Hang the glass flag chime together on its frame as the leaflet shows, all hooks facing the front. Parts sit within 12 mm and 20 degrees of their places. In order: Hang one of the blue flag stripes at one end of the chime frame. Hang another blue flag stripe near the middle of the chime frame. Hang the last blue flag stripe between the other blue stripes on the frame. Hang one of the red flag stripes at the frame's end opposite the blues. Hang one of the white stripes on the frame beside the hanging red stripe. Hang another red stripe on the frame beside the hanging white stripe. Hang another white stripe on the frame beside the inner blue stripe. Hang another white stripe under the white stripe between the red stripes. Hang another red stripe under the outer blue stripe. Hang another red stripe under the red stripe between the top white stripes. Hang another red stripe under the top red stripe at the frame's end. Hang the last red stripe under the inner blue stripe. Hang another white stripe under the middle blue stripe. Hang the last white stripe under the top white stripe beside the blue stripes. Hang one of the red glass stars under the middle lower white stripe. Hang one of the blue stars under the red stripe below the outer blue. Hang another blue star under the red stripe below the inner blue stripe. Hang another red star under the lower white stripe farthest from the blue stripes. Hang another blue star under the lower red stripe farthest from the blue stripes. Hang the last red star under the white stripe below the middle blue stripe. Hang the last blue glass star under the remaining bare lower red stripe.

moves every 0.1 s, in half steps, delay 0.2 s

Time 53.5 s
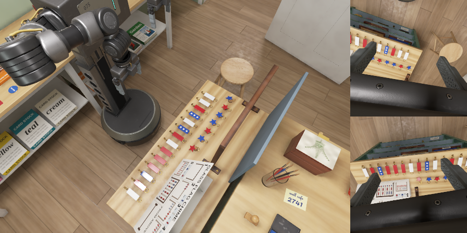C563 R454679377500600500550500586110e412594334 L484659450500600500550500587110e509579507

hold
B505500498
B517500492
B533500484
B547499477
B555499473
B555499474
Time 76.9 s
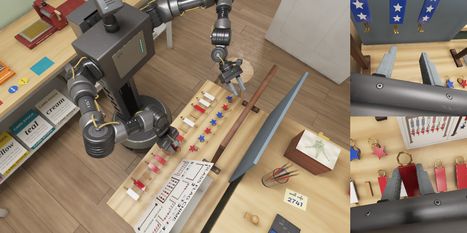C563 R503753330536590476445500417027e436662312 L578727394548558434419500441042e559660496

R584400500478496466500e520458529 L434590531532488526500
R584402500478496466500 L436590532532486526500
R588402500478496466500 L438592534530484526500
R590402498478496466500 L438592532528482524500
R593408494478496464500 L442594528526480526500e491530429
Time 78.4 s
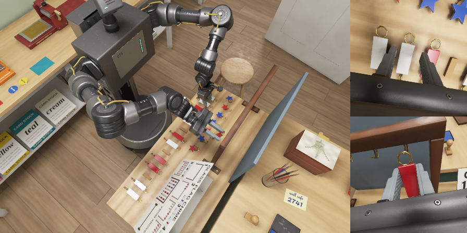C563 R549705327581536454451500413027e446653322 L548774409520597486442500419042e556671463

hold
hold
R515502491497500492500
R529506482493500483500 L500504500502500502500
R534516476488500477500 L502530502511500513500
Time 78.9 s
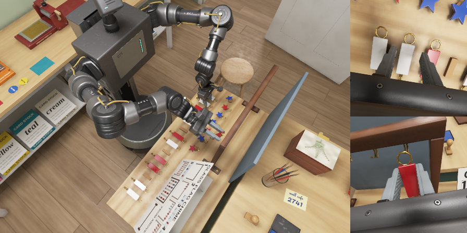C563 R549705327582536454451500413027e447654322 L548774409520597486441500419042e556671463

R527520480486500475500 L502554502518500523500
R517518485487500479500 L500554504522500530500
R508514495493500485500 L496534504518500525500
R500504500 L496514504511500517500
R498502502498498498500
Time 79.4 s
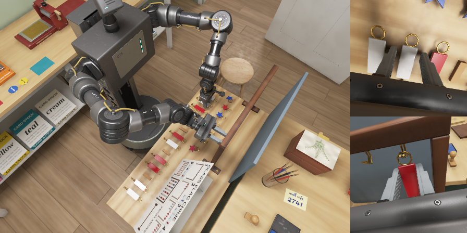C563 R556709322586517452451501413027e449661321 L548783410505600497441500419042e556678460

hold
R500500500500500500515 L500500500500500498484
hold
L500500500500500500500
hold
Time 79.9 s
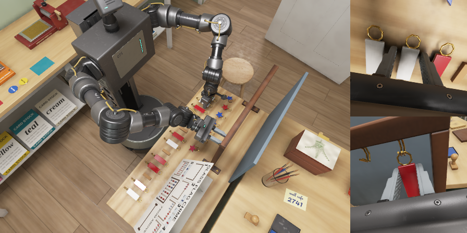C563 R555710323586515452451501413034e449661321 L548784410500600500441500419034e556679459

R496500502500498502500 L500496500498500498493
R481502515505494512500 L502476498493504489500
R460504527510490523500 L504450494483508479500
R433510535516488529500 L505424484478510472500
R414524532516488531500e451472481 L504412472478510472500e491432515
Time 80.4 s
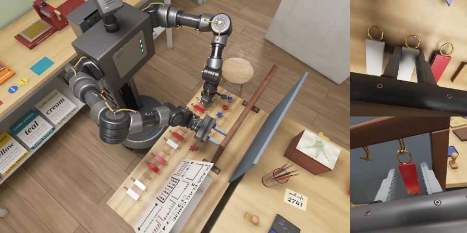C563 R554710324587520454453500412042e446660319 L548782410504600497440500420027e556675462

R400542519516490531500e445474478 L505404452478510472500e482430499
R396556503516492533500 L506402436478512474500e475430490
R393568489516496535500 L505402424476512474500
R395572481516498535500 L504408420476510474500
R398576475514498535500 L504410416476510474500
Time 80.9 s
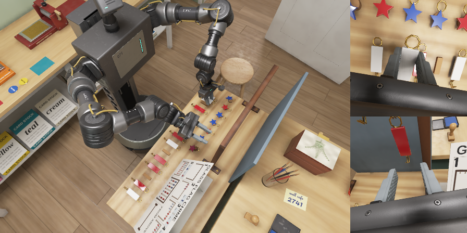C563 R534717329583544465461501408042e435656314 L549762402524595479434500425027e553662463

R398578471516500535500 L506410414474510474500
R400580467516504535500 L506412412474512476500
R402580465516506535500e453512481 L506412408472512476500
R406580465514508535500 L506414408472510476500
R408580466514510533500 L506416408472510476500e472476474
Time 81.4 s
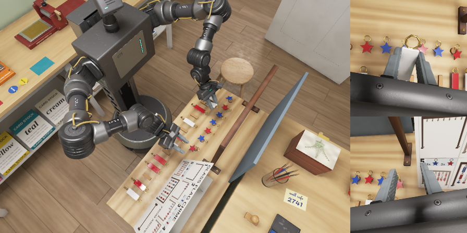C563 R507737322564572473460501408042e418659305 L551738379541580456427500432027e545651457

R408584464516512531500e461542479 L507418406472510476500
R410586462516514531500e461554477 L509418402471512478500
R414590462518516531500 L511420403471510478500
R424592467518516529500 L515424405471510478500
R442586474516518527500 L518434415469510480500
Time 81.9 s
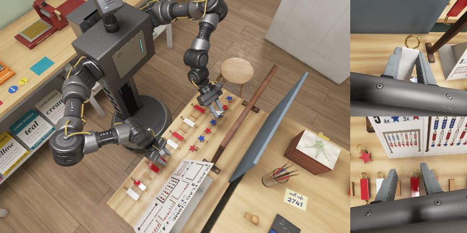C563 R485757313540589478452500412042e409669300 L553718356550558436421500439027e540647450

R457576483514518525500e511548493 L521450431471512482500
R476548492511512517500e514536497 L517470459479508487500
Re504518498
hold
hold
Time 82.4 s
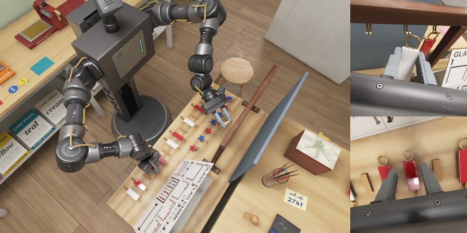C563 R474775308520597486441500419042e409678299 L557705339552536423417500444027e540650448

hold
hold
hold
L500502498
R500498500
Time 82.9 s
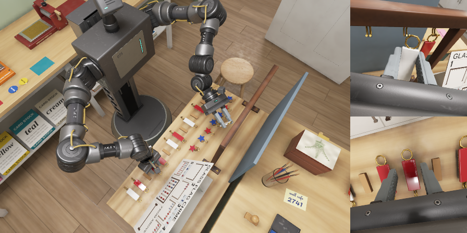C563 R474774308520597486441500419042e409678299 L557705340552536422417500445027e540650448

L500502500
hold
hold
hold
L515500491492498493500
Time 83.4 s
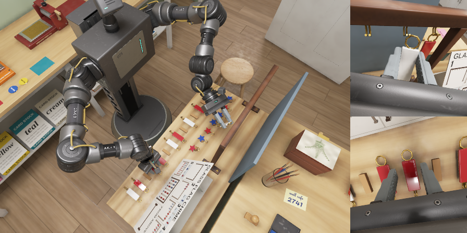C563 R474774308520597486441500419042e409678299 L557706339552536422417500445027e540651448

R500504500502502502500 L529502480485498487500
R502530500509502513500 L536512474479498483500
R502556500516502525500 L530518478477500484500
R500558502520500529500 L519520485481500489500
R498538502518500525500 L510514495487500491500
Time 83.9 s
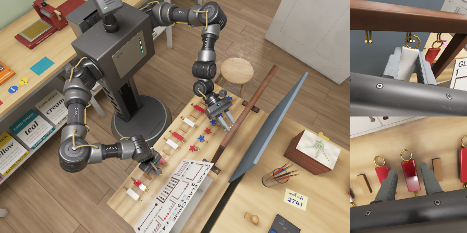C563 R474779308512599491441500420042e414680300 L563708335555522420418502443027e542657445

R496516504513500515500 L500506500492500495500
hold
hold
R500498500500500500484 L500500502500500500515
hold
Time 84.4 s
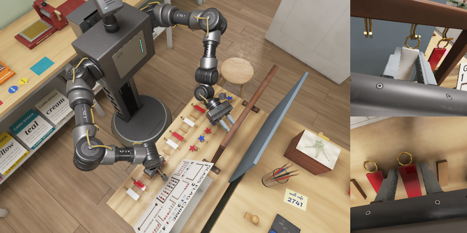C563 R473784308500600500441500420042e421683301 L564710334556514419418501443027e542660444

hold
L500498500
hold
hold
R500496500498500498493 L496500502502500500500
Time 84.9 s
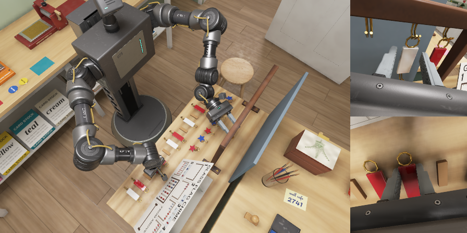C563 R473784308500600500441500420028e421683301 L564710335556514419418501443042e542660444

R502476498493498491500 L483502517512504507500
R506450498487494483500 L467506536523506516500
R518426505484492477500 L468520562531506520500
R533412518482490475500 L472538580533504520500
R554408530484490477500 L487556595533502520500
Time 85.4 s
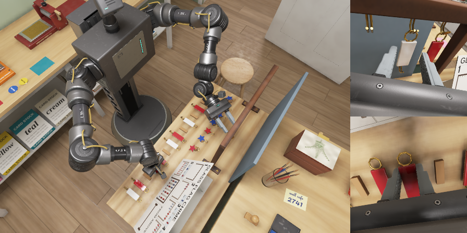C563 R475776308510599493443500418027e416679300 L559711340552529419416501446042e544656449

R569412539484492477500e519450513 L495568604533500522500
R579416546484492475500e537450521 L501572606533496522500
R583420552484492475500e543452523 L500572608533494520500
R585422552486490475500e546458525 L500574608533492520500
R587426552486490475500e550462528 L500574608533490522500
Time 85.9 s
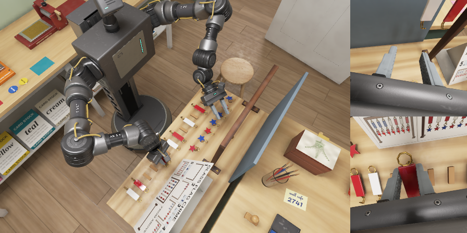C563 R491755318531593481449499414027e420667304 L557726365545557431416501446042e549653462

R591428552486490473500e554464532 L502576608533488522500
R591430552486492473500e558466536 L503576606531486522500
R595430553486492473500e557468538 L501578606531484522500
R593432553488492473500e557474540 L501578604529482522500
R595434553488490473500e555476542 L501578602527482522500
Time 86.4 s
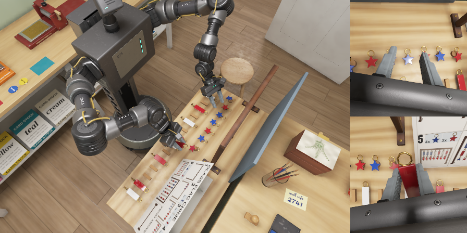C563 R512738330552581474456499410027e433658312 L557744390538579453422500438042e553654470

R595434551488492473500 L501580600525480522500e526542532
R597434551488492473500 L501584596522478524500e530558536
R599434551488492471500 L500586588522478524500e526562528
R601436549488490471500 L499584572520476523500e517556511
R601438545488490471500 L499572550519478521500
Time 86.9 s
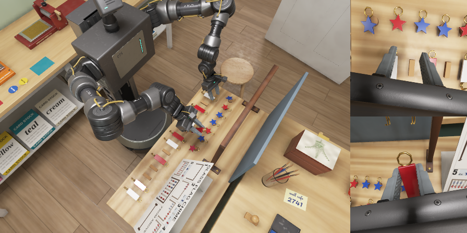C563 R536722343570565471462500407027e447653323 L557764414527593475433500425042e559665478

R604440537490490471500 L498546526513484515500
R604444531490490471500
R597454517490492471500
R582466504490492471500
R549482493
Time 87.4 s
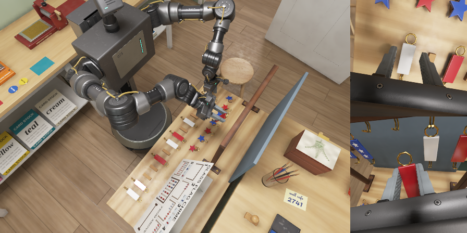C563 R561708352585544472469499405027e457655331 L556774421519597486442500418042e560671477

R521492493499496492500
R502498496500498498500
hold
hold
hold
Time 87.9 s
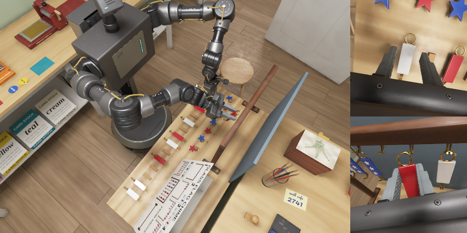C563 R567705352589536473472500404027e458658331 L556774421519597486442500419042e560671477

R498500500
R496500500 L498498500
hold
hold
hold
R517502489499500490500e502508498
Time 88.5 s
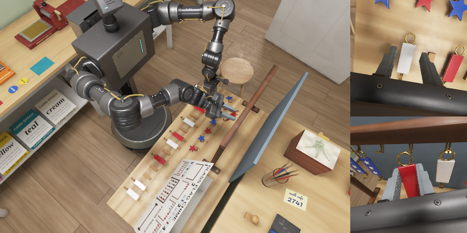C563 R567706352589536473472500404027e458658331 L556774421519597486442500419042e560671477

R529504480495500482500 L500506500
R534512476492500473500 L502532500507500511500e506538496
R527518480492500471500 L502560500516500523500e507560486
R519520487494500477500 L500560502522500530500e502554474
R511514493495500486500 L496540502518502525500e496534470
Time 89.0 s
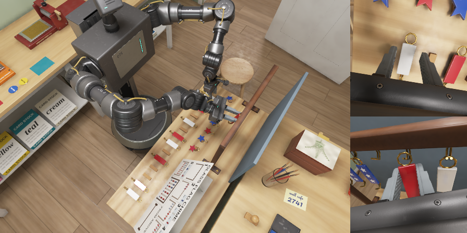C563 R572707348594521472471500404027e460663330 L556779421513599491442500419042e561677476

R502504498499500492500 L496514502511500515500
R498502502 L496504502504500506500
R500500502500500500500
R500500500500500500515 L500500500500500500484
L500500500500500500500
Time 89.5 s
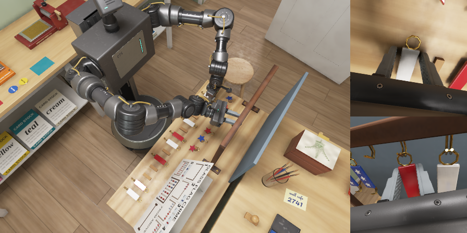C563 R574709347595514472471501404027e461666330 L556784421500600500442500419042e560681472

hold
hold
hold
hold
R496500502500500504500 L500494500498500498493
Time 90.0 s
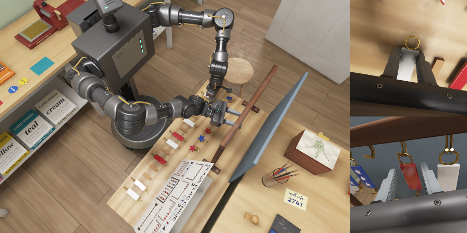C563 R574709347595514472471501404042e461666330 L556784421500600500442500419028e560681472

R477502512503496516500 L502474498491504487500
R456506523508492529500 L504450494482508477500
R430520523511492537500 L507424484476512470500
R413542516511496541500 L510406475476512470500
R401564505511500541500 L513396457476512470500
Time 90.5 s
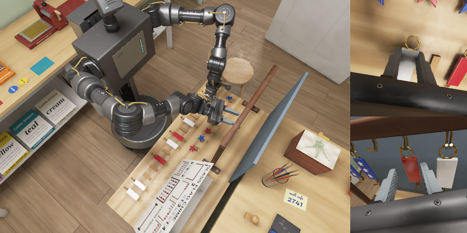C563 R569710350593527476475500403042e458664328 L557779421510599492439500421027e561678476

R400576495511502541500e471482484 L516394443474512470500e485434507
R397584489511504543500 L519392431472512470500
R397584487511506543500 L519392427472512472500
R395586485513510543500 L520394421472512472500
R397588483513514541500 L522398419472512472500
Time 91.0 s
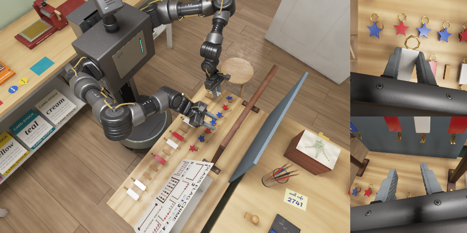C563 R542728349577561479474500404042e450659322 L561751407534588467430500428027e558661480

R399590483513516539500e493506491 L522402415470512472500e487468491
R399592483513518539500 L522402413470512474500
R403592483515520537500 L522402413468512474500
R405594483516522535500 L524402413468512476500
R411596484516522533500 L526406412468512476500
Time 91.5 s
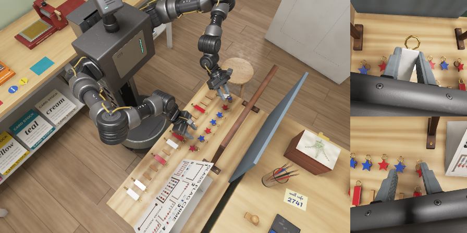C563 R518750345551584479461500408042e447662319 L566726386548568444423500436027e555654478

R417596486516522531500 L528412410468512476500e501506490
R432592491518526531500 L530424416468512476500
R452580495516526527500e510542497 L531442432469512478500
R476550498511516517500e508524501 L523468461479508487500
Re506510502 L513488487
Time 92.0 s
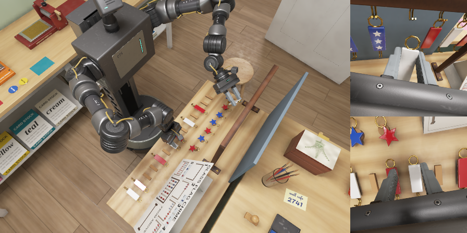C563 R500772342523596484443500418042e447674316 L573707366552541425418501443027e556657476

hold
R498496502500500500500 L496498502498500500500
R498500500
hold
hold
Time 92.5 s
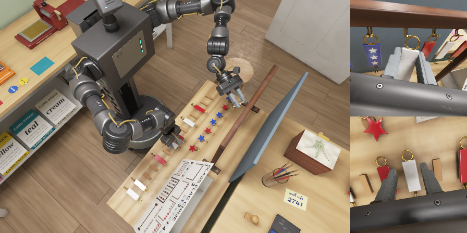C563 R499774342520597485441500419042e448675316 L575705364552535422417500444027e557659477

hold
R500498500
hold
R500498500
hold
hold
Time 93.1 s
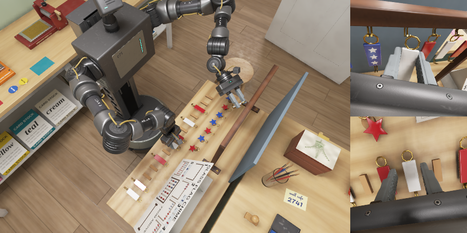C563 R499774342520597485441500419042e448675316 L575705364552535422417500445027e557659477

L515502487495498492500
R500504500502500502500 L530504474487496485500
R500530500511500513500 L534516470479496483500
R500554500518500523500 L528520476475498484500
R496556502522500530500 L517520487479500487500
R496536504520500525500 L510512495487500491500
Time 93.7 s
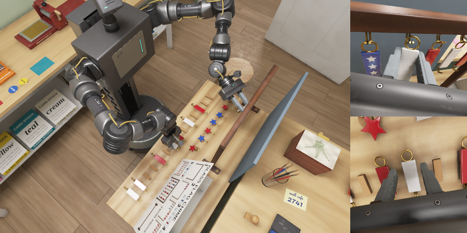C563 R499777342515598489441500419042e448676316 L580707360556524421418502443027e558664475

R496514504513500515500 L502504500492500495500
R496504504506500506500
hold
R500500500500500500484 L500500500500500500515
hold
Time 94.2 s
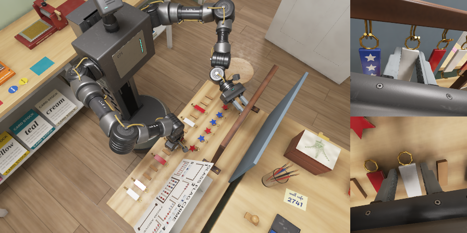C563 R498784342500600501441500419042e452683318 L582709359557513419418501442027e559671474

hold
hold
R500496500498500498493 L496500504504502500500
R502476496491496487500 L481502517513504509500
R506452494482492477500 L464506532525506518500e496460526
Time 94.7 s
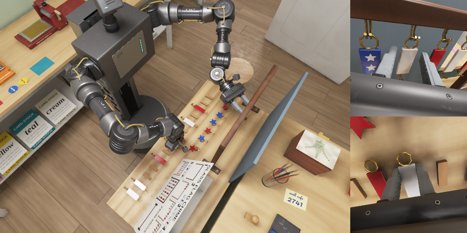C563 R498784342500600500441501419027e452683317 L582709359557514419418502443042e559671474

R514430497478490468500 L451524545533506522500e493454520
R522422498478488466500 L444544550537504523500e489456507
R540420499478488466500 L444566552537500523500e488466493
R558422498478488468500 L444578552536498525500e487474481
R572424501478490466500 L442588554538494525500e484478469
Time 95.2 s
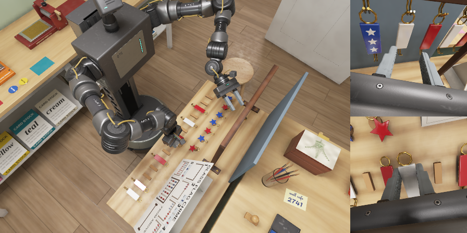C563 R502769341525596485448501415027e446672315 L571717368549542424416501446042e558662478

R578428501480490467500 L444588556536492525500e483482461
R584432502480488465500 L444588554536490525500
R586436500482488465500 L444590552534486524500
R590442500483488463500e513492513 L446592552534484524500
R592444500483488463500 L448592553532482524500
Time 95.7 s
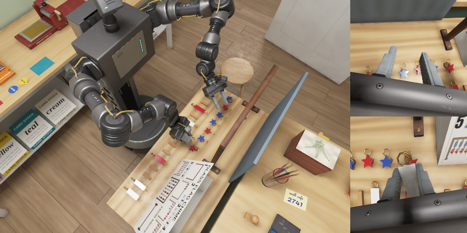C563 R519753342550583475455500411027e449665319 L558735380542569441419500442042e555659472

R594446499483488463500 L450592551530480524500
R594448501485488463500 L450592549528478526500
R594452497487488461500 L453594545526478526500e491540455
R593456492487488461500 L459592539524476526500e493542461
R583466488487488461500e501532490 L468586534524474526500e494548468
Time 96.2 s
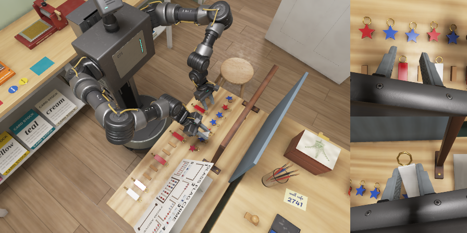C563 R544739342576558472465500406027e452667321 L545760393532590469430500428042e552666458

R565474486489488463500 L476572524520474525500
R537486489492492475500 L487542513513484517500
L496518504
R500498500
hold
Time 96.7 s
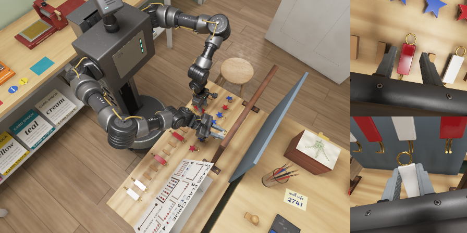C563 R558733339590536474472500404027e452673320 L540774398520597486443500418042e552675453

hold
hold
hold
R500502500
hold
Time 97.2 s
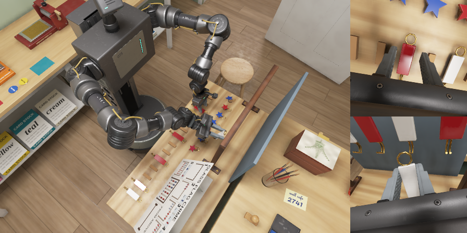C563 R558733339590536474472500404027e452673320 L540774398520597486442500418042e552675453

hold
hold
hold
R513500491499500490500
R527504480495500480500
R534514476494500474500e510554499
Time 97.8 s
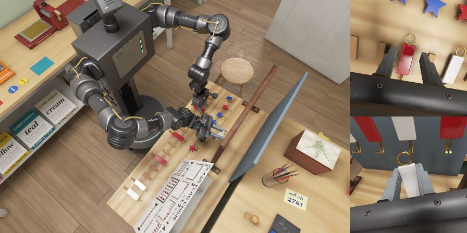C563 R558733339590534474472500404027e452674319 L540774398520597486442500418042e552675453

R527518480492500471500e512566501 L500500500
R515518487494500476500e510560501
R506512494495500484515e508542501
R502504500497500492500e504524500
hold
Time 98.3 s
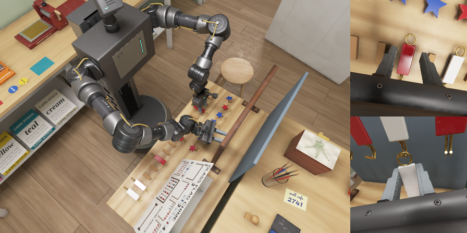C563 R564737335595515473472501404028e455686320 L540774398520597486442500418042e552674453

R500500500
R496500502502500502500
R479504511505496514500e474496476
R456504523508492529500e454488465 Le500502500
R432510525509492539500
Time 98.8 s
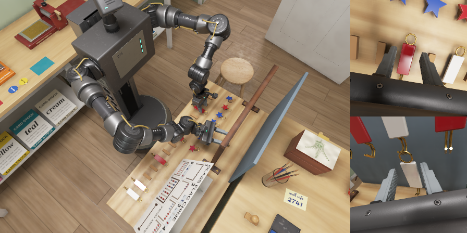C563 R564737335595515473472501404042e455688320 L540774398520597486442500418042e552675453

R412514524511494541500
R397524511511498543500
R388532496511502543500
R383538480511506543500e459450483
R382542474511508543500
